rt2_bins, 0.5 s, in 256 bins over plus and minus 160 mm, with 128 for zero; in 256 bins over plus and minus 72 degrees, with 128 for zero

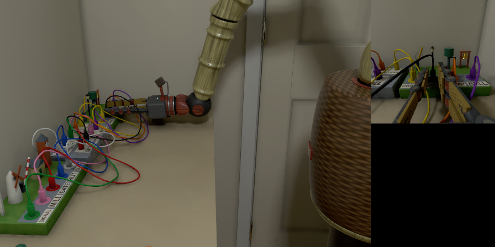R 796 -143 49, 99 13 -7, 13 -99 1, 21. Base. Camera 342 902 433, 19 -91 -36, -98 -20 -1

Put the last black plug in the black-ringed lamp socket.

0 108 126 135 128 128 128 214 128 128 128
